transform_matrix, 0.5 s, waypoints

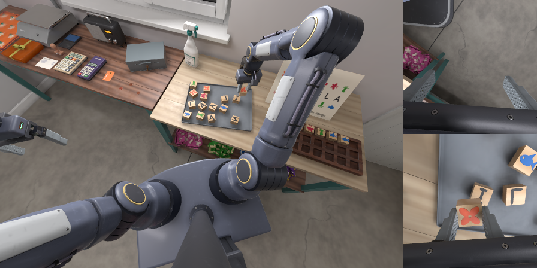R 495 -365 86, 1 0 -100, 16 99 0, 36. L 289 412 294, 0 0 -100, 0 100 0, 110. Base. Head -14 66. Camera 30 -15 709, 39 -10 -91, -25 -97 0
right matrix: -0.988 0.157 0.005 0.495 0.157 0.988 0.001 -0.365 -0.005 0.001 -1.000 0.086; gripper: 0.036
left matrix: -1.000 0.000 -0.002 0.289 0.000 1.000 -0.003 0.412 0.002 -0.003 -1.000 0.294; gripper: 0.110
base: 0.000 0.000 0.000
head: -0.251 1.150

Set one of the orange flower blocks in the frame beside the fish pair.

right matrix: -0.951 0.311 -0.001 0.353 0.311 0.951 -0.002 -0.518 0.000 -0.002 -1.000 0.086; gripper: 0.029
left matrix: -1.000 0.000 -0.001 0.289 0.000 1.000 -0.002 0.412 0.001 -0.002 -1.000 0.294
